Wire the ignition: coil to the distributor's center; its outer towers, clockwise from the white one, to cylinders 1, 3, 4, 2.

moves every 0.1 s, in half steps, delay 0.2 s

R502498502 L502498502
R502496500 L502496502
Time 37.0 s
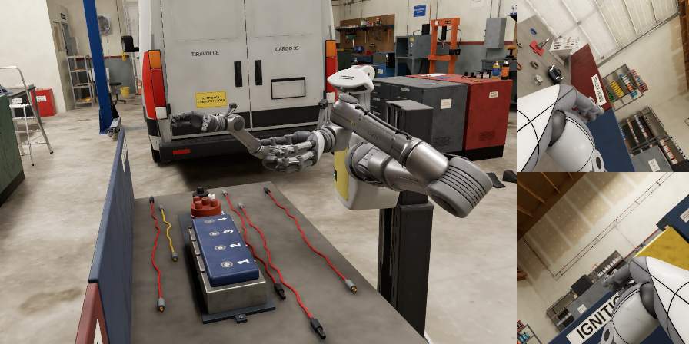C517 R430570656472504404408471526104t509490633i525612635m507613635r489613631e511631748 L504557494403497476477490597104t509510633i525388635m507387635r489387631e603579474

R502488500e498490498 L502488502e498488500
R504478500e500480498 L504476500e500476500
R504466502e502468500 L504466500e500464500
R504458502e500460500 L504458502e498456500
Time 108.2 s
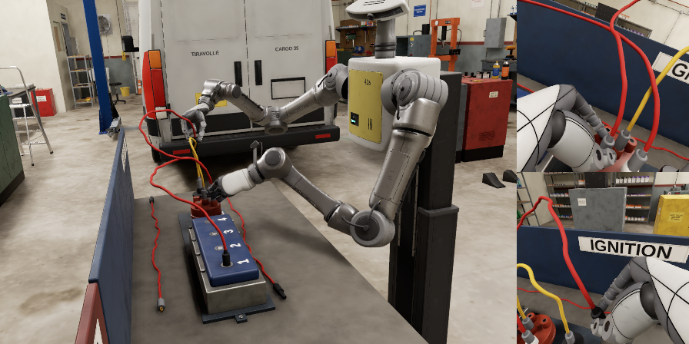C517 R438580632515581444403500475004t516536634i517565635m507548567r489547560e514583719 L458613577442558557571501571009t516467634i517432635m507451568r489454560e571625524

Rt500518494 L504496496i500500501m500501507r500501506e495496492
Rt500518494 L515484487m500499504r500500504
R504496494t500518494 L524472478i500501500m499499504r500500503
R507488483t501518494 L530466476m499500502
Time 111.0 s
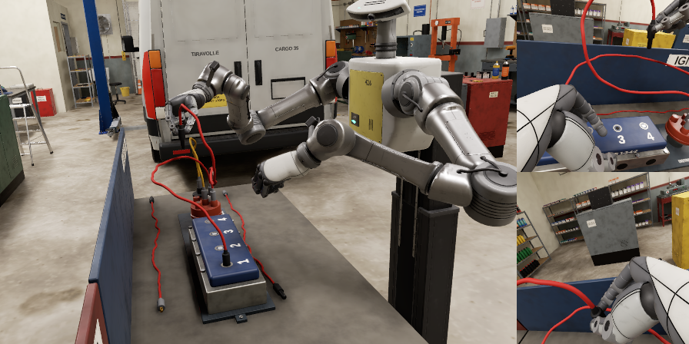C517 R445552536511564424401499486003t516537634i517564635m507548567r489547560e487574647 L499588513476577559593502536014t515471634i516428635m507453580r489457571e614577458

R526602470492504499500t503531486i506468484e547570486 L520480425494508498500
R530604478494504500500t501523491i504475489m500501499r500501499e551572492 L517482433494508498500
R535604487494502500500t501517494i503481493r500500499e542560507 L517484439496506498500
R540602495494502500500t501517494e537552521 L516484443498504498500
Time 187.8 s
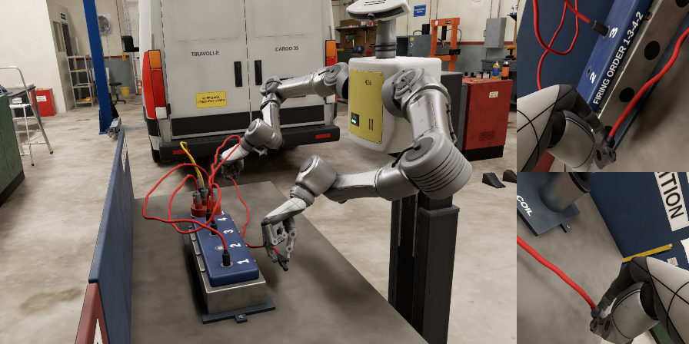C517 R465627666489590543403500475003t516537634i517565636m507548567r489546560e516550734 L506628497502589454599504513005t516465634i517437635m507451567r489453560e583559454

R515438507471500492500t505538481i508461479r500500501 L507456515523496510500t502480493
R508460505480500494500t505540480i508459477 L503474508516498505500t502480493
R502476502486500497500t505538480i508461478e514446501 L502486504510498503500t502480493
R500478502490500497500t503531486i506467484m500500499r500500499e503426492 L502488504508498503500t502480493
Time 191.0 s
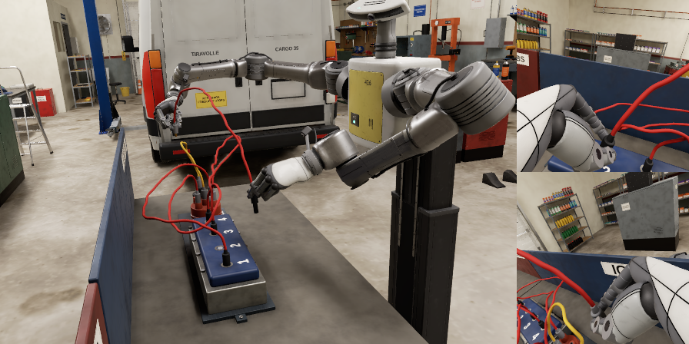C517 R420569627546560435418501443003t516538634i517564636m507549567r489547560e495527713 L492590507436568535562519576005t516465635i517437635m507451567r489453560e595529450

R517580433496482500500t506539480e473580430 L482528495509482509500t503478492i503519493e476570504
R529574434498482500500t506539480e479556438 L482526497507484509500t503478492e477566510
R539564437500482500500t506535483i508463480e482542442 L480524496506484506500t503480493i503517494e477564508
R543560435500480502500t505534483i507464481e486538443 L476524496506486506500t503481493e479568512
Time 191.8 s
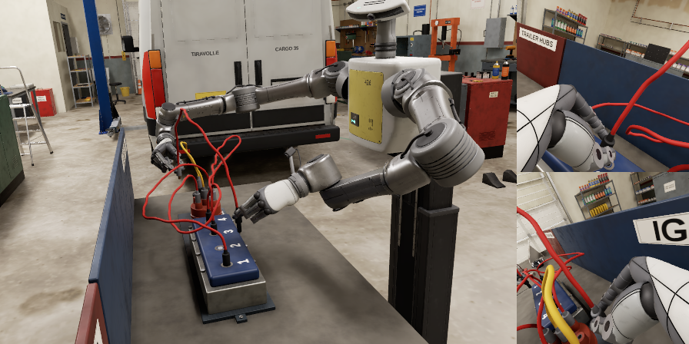C517 R427599600565555447437500422003t516537634i518564636m507549567r489547560e484555688 L481602504422557525540515591005t516464634i517436635m507451567r489453560e586554453

R547516463500492500500m500500501r500500501 L468516498500496502500t504472488i503528487e485548519
R542514473 L476512500t504468486i503531484e487538515
R531510482 L484506501t504469486i503530485e489526511
R517504493 Lt504477491i503522490m500500499
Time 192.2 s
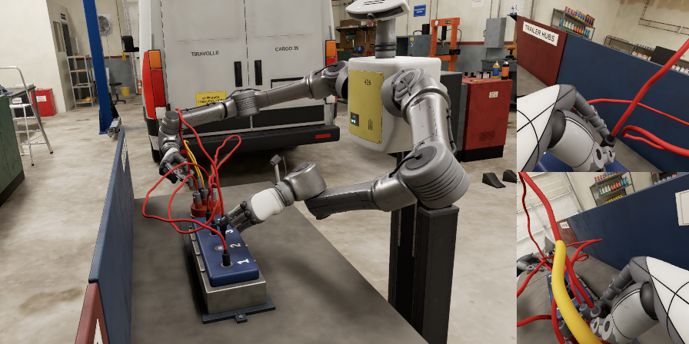C517 R437604590570555454445500416004t516537634i519564636m507549566r489547559e484558685 L472606502419555522535514593004t516464634i520436635m507451568r489453560e583566457

L500498502t503482494i502517494
L502498502
hold
hold
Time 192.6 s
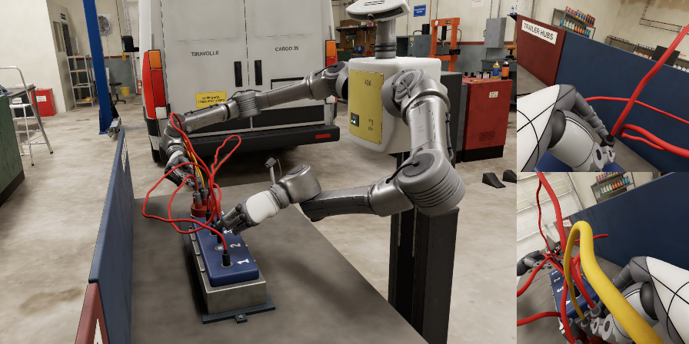C517 R441606588570555454445500416004t516537634i519564636m507549567r489547560e485559686 L470607502419555522534514593004t516464634i518436635m507451567r489453560e582569458

Rt505520493
Rt505520493 L504498500
Rt506520493
Rt506520493i502480492
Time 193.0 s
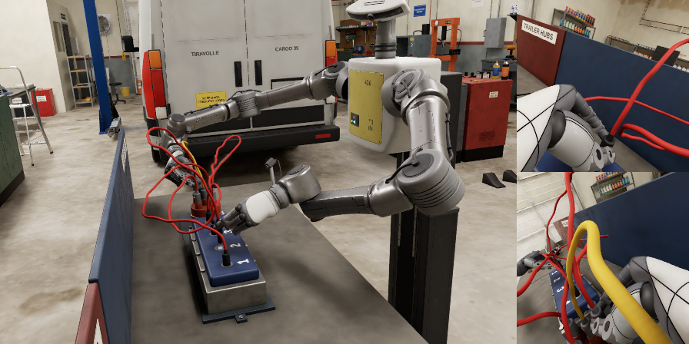C517 R441606588570555454445500416004t516537634i519564636m507549567r489547560e485559686 L470607502419555522534514593005t516464634i517436635m507451567r489453560e582569458

Rt506520493
Rt506520493
Rt506520493
Rt506520493
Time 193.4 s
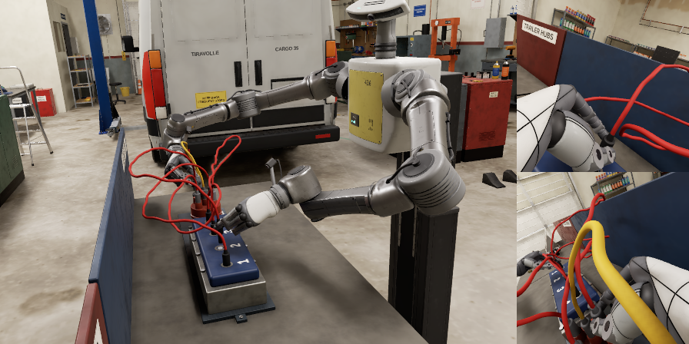C517 R441606588570555454445500416004t516537634i519565636m507549567r489547560e485559686 L470607502419555522534514593005t516464634i517436635m507451567r489453560e582569458

Rt506520493
R502500502502498500500t507520493 L502502502502500502500
R500504502506498500500t507520493 L502506500504500506500e508520507
R500508500508500501500t507520493 L502510498505500508500e513530509
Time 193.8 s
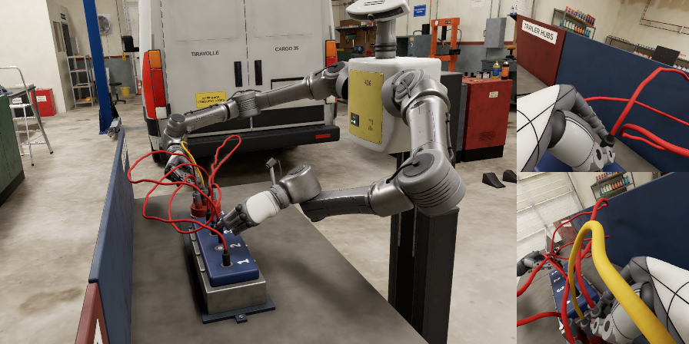C517 R441606588570555454445500416004t516537634i519565636m507549567r489547560e485559686 L470607502419555522534514593005t516464634i517436635m507451567r489453560e582569458

R502510500t507520493 L502510498e511530509
R504512500504500500500t507520493 L502512500e507530511
R502514502t507520493 L502514502500500502500e507528511
R502512502t507520493 L502512502e503522510
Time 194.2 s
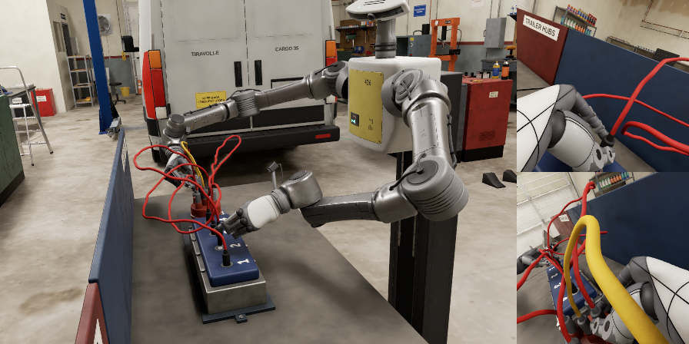C517 R440608588570557457446504416004t516537634i519565636m507549567r489547560e484558684 L470609502417551523534513593005t516464634i517436635m507451567r489453560e585573459

Rt508520493
Rt508520493 L502500502
Rt508520493
Rt508520493
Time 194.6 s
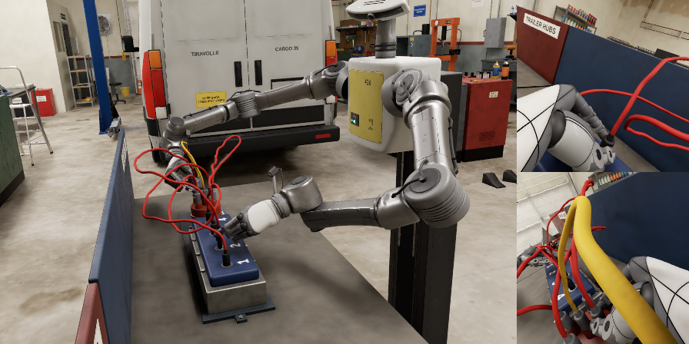C517 R440610588570557458446505416004t516537634i519565636m507549567r489547560e484559683 L470612502417551523534513593005t516464634i517436635m507451567r489453560e586577460

R502500502t508520493
Rt508520493
Rt508520493 Lt503482494i503518493m500500501
Rt509522492i502477491
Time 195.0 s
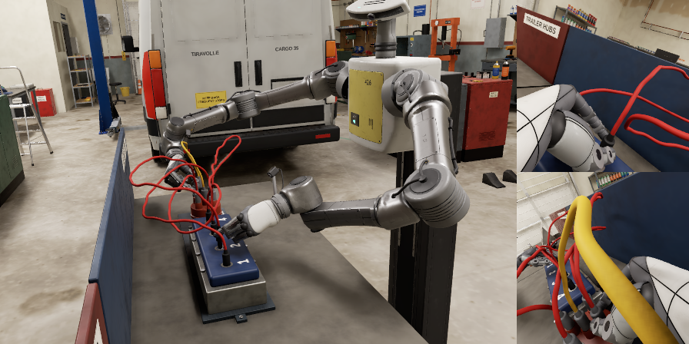C517 R440610588570557458446505416004t516537634i519565636m507549567r489547560e484559683 L470612502417551523534513593005t516464634i517436635m507451567r489453560e586578460

Rt509526490i503473489
R504506502t510530487i504470486 L502504502e502514506
R504512502t510533485i506467484 L502512500e505522508
R504516502t510536483i508463481 L502514500e505526510
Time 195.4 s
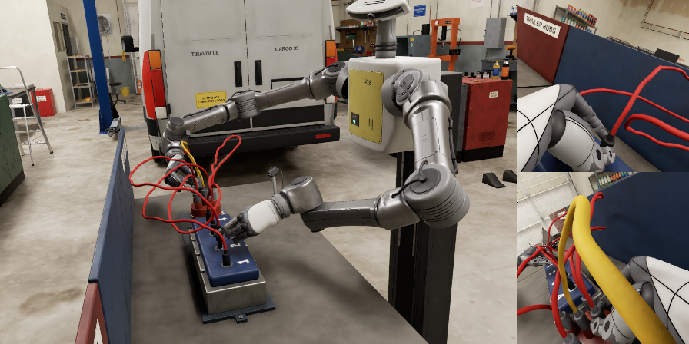C517 R440610588570557458446504416003t516537634i517565636m507549567r489547560e484559683 L470612502417551523534513593005t516464634i517436635m508451567r489453560e586578460

R504516502t510539480i509460478 L502516502e505526512
R502520502t511539480 L500520502t503478492i504522491e507528515
R502522502t510539480 L498524500t504474490i505526488e507528515
Rt510539480 L498526500t504470488i505530486e507530515
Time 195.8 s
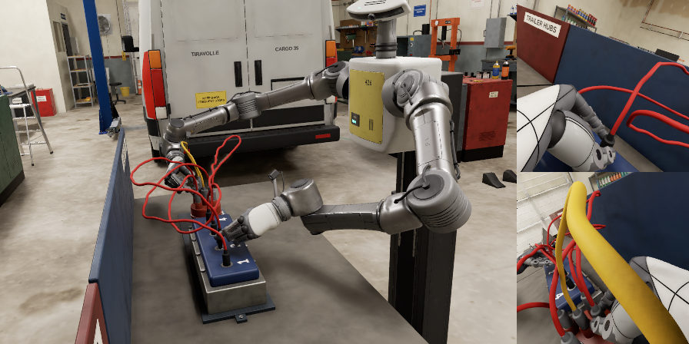C517 R440612588570557457446504416003t517538634i517565636m507549567r489547560e484561682 L470614502417550523534513593004t516464634i517436635m507451567r489453560e588582462

Rt505539480i509459477 L498526500t505467485i506533483e507528515
R502512500t505539480 L498528500t505463482i508536480e507528515
Rt505539480 L498532498t505462481i507538479e507528515
Rt505539480 Lt505462481
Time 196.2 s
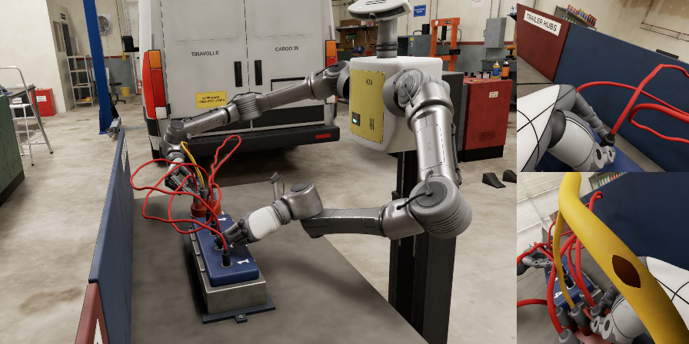C517 R440613588570557457446504416003t516538634i517565636m507549567r489547560e484561681 L470616502416550523534513593003t516463634i518436635m507451568r489453560e590587464

Rt505539480 Lt505463481
Rt505539480 Lt505463481
Rt505539480 Lt505463481
Rt505539480 Lt504463481
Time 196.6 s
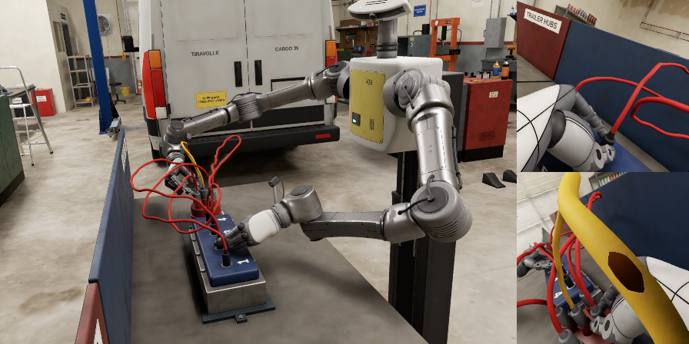C517 R440613588570557457446504416003t516538634i517564636m507549567r489547560e484562681 L470618502416550523534513593003t517462633i518435635m507451568r489453560e591590466

Rt505539480 Lt504463481
Rt505539480 Lt504463481
Rt505539480 Lt504463481
Rt505539480 Lt504463481
R502508500t505539480 L500510498t504463481e502510506
R502504500t505539480 L500504498t504463481e505514508
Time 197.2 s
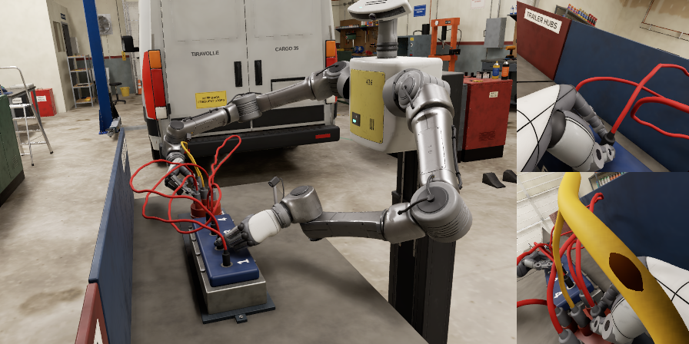C517 R440613588570557457446504416003t516538634i517564636m507549567r489547560e484562681 L470618502416550523534513593003t517462633i518435635m507451568r489453560e591590466

R502502502t505539480 L500502498t504463481e507516511
R502498502t505539480 L500498500t505463481e505516510
R502496502t505539480 L502496500t505463481e505516510
R502494502t505539480 L502494500t505462481e503514508
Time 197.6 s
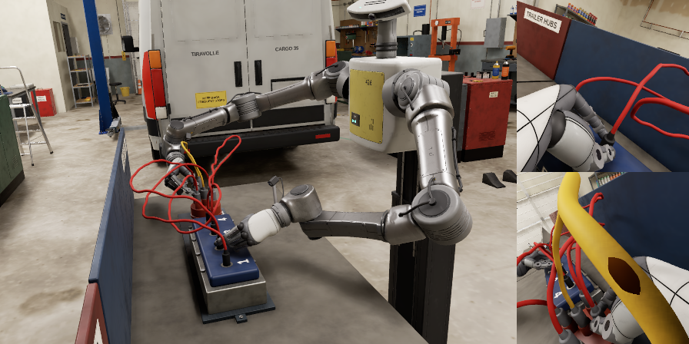C517 R440613588570557457446504416003t516538634i517564636m507549567r489547560e484561682 L470618502417551523534513593003t516462633i517436635m507451568r489453560e592592467

Rt505539480 Lt504463481i507538479
Rt505539480 L502494500t504464483i507536481
Rt505539480 Lt505462481i508538479
Rt505539480 Lt505462481
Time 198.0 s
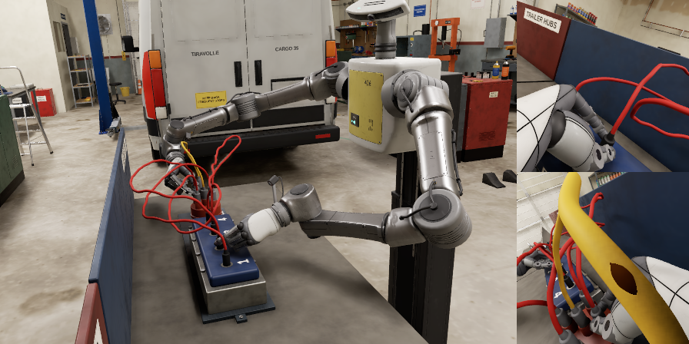C517 R440613588570557458446504416003t516537634i517564636m507549567r489547560e484561683 L470618502417551523534512593003t516463634i517436635m507451568r489453560e594594468

Rt503527489i505472488 Lt503474489i505526488
Rt500507498i501493498 Lt500494498i501507498
R504494502t500499500i500501500 Lt500501500i500499500
hold
Ri500500499 Lt500499500i500499500
Rt500500499i500500499 Lt500499500i500499500
Rt499497499i499502499 Lt500502499i500497499
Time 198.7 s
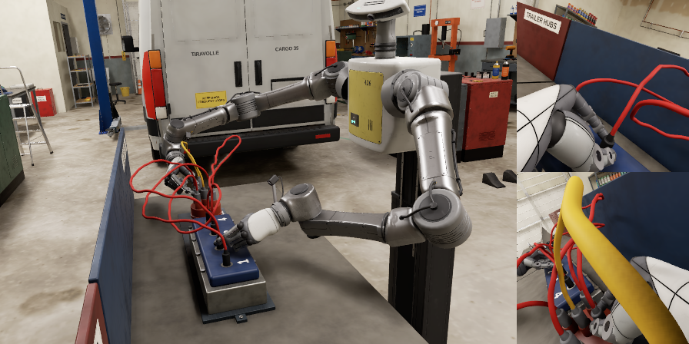C517 R440612588570557458446504416006t516535634i517567636m507549567r489547560e484560683 L469617502417551523534513593007t516466634i517434635m508451568r489453560e594594468

Rt499493500i499506500m500499505r500498504 Lt499506499i500494499m500502503r500502504
Ri499506500m500500505r500497507 Li500495500m500501504r500503507
Rt499497501i500503500m500497506r500497507 Lt499503501i499498501m499501508r500503507
R498494504i500499500m500499506r500499506 L508496501m499501508r500501506
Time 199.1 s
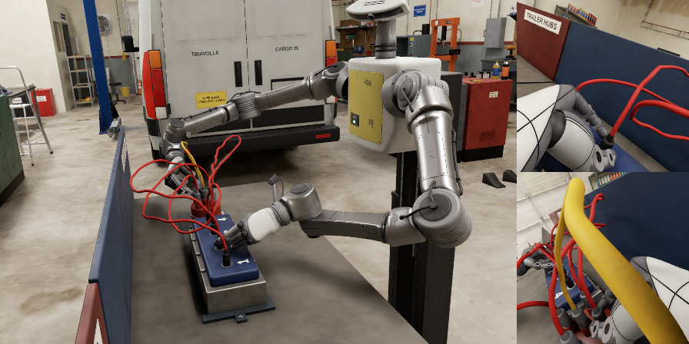C517 R440612588570557458446505416009t516534634i516568635m507549567r489547560e484560683 L469617502417551523534513593009t516467634i517432635m508451568r489453560e594594468

R485482513m500501504r500499504 L522484496r500500505e522504500
R470472524500502502500m500501504r500500503 L539472491500502498500t500499500m500501504e542508501
R461466533500504502500 L549466486500504496500m500500502r500500502e554506498
R459464539502508504500m500500502 L555464484500506494500m500499502e553484484
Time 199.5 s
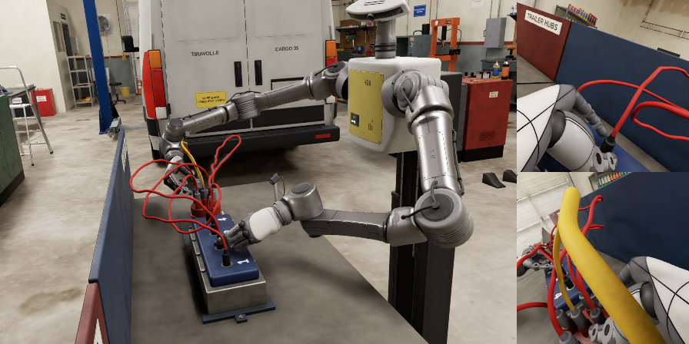C517 R439611589570557458446505416014t515529635i516572636m507547576r489544569e484560683 L471616501417551523534513593014t515471634i516428636m507454577r489457569e596594468

R454466545504510504500m500500502 L562462481499508492500e553450464
R450468552504514506500 L566458477499512490500
R449464566504518506500m500500502 L566458475499514486500
R452458577505520508500t500499500i500501500 L564458473499514484500t500502500i500498500
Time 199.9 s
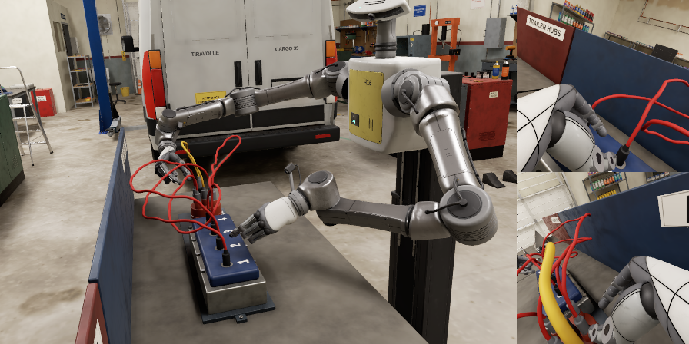C517 R431605595567559455442504418014t515529635i516572636m507547578r489544571e483555683 L481610498420554526537511592013t515470634i516428636m507454579r489457571e608590464

R459452587505522510500t499495500i500505500 L560458474499514484500t499505500i500495500
R467450592505524510500t499492500i500508500e519458566 L554460474499514486500t499508500i500491500e545374467
R475452596507524511500t498490500i500510500 L546464473499514486500t498510500i500490500
R481454597505522508500 L540468473499514486500
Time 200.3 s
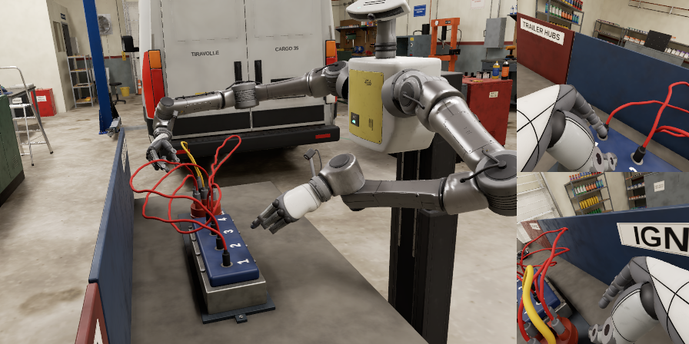C517 R418596611556565448431503428016t515528635i516573636m507547580r489544571e485549692 L496601492430563534548507587016t515472634i516427636m507453580r489457571e620568455

R487462591505518508500 L534470475499512488500
R494468580504514506500 L530476478499510490500
R497474562502512504500e520476534 L523482482499508492500
R500482546502508502500 L517488487
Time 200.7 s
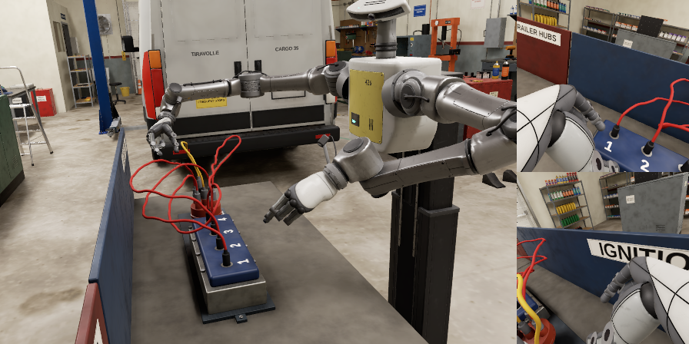C517 R413588631543570443420501440031t513518635i516583636m507547580r489544571e491541708 L505594487440569540557502582031t513482634i516417636m507453580r489457571e628542451

R500490524 L509492493500502498500
hold
L502498500
hold
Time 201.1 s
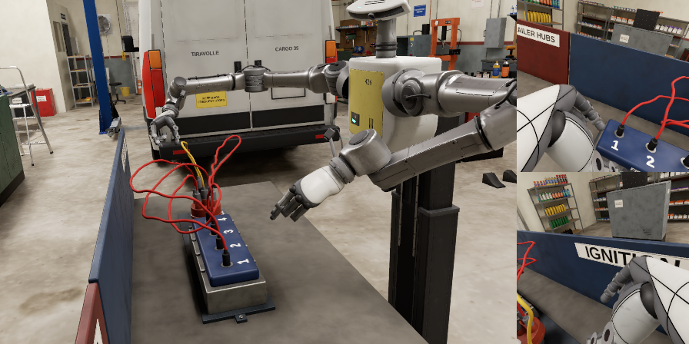C517 R412584640538572442416500445031t513518635i516583636m507547580r489544571e495537714 L508592485444571542560501580031t513482634i516417636m507453580r489457571e630530452

R504498500
hold
hold
hold
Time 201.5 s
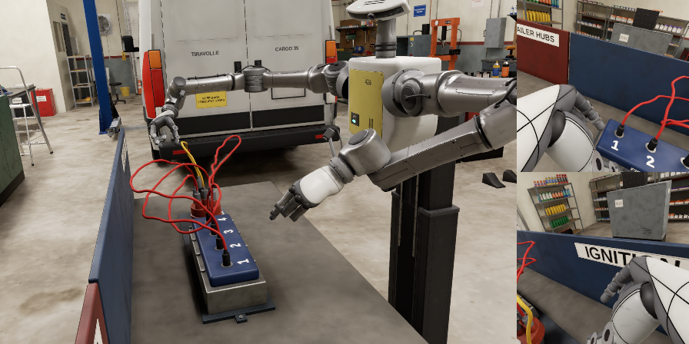C517 R411584640538572442416500445031t513518635i516583636m507547580r489544571e495537714 L508592484444572542560500580031t513482634i516417636m507453580r489457571e630530452

hold
hold
hold
L504498500
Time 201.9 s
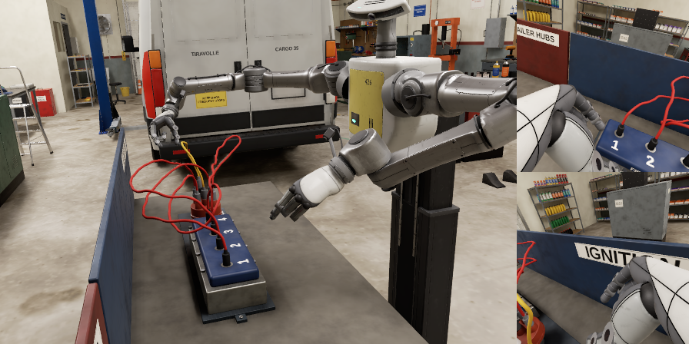C517 R412584640538572442416500445031t513518635i516583636m507547580r489544571e495537714 L508592485444572542560500580031t513482634i516417636m507453580r489457571e630530452

hold
hold
hold
hold
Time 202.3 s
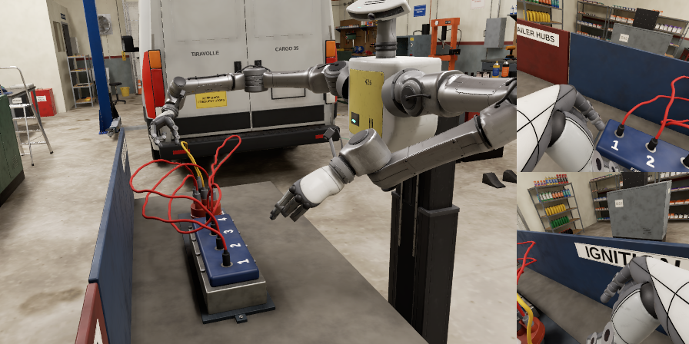C517 R412584640538572442416500445031t513518635i516583636m507547580r489544571e495537714 L508592485444572542560500580031t513482634i516417636m507453580r489457571e630530452

done
